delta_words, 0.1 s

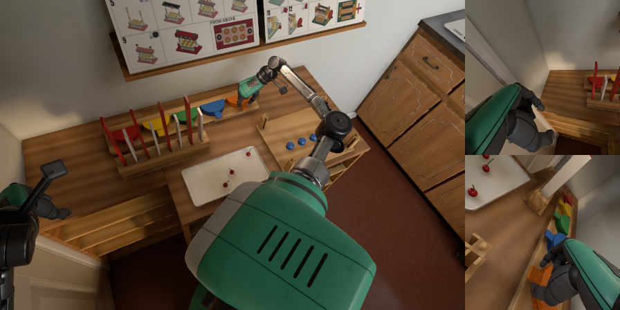R 133 859 764, -6 99 13, -90 0 -43, 20, tips 15 22 124, 15 70 125, 7 44 65, -10 42 58, -22 41 53. L -302 521 173, 14 96 25, 87 0 -49, 23, tips 14 -20 124, 15 -73 125, 6 -43 74, -10 -40 66, -22 -39 59. Base. Camera 923, 8 86 50, 100 -9 0

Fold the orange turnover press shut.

R right 24 up 20 away 5 open 2t500499500i500502501m499500506r500497504l501497503 L right 0 open 1t500500500m500500500r500500500l500500500 B500500500
